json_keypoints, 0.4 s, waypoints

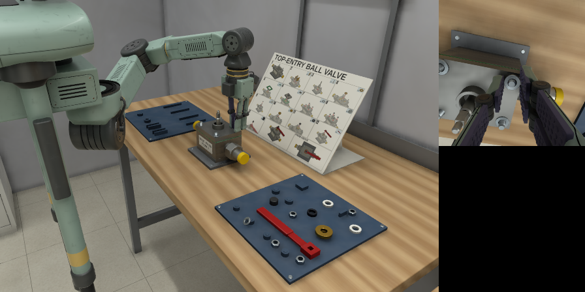R 624 -30 110, 0 0 -100, 21 -98 0, 20. Base. Camera 73 -834 534, 46 76 -46, 85 -52 0
{"arm": {"points": [623.8, -29.3, 230.0, 619.7, -10.1, 110.0, 627.9, -49.1, 110.1]}, "base": [0.0, 0.0, 0.000]}

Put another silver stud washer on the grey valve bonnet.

{"arm": {"points": [623.7, -29.2, 226.0, 619.8, -10.4, 106.0, 627.9, -48.9, 106.1]}, "base": [-0.2, 0.2, 0.000]}
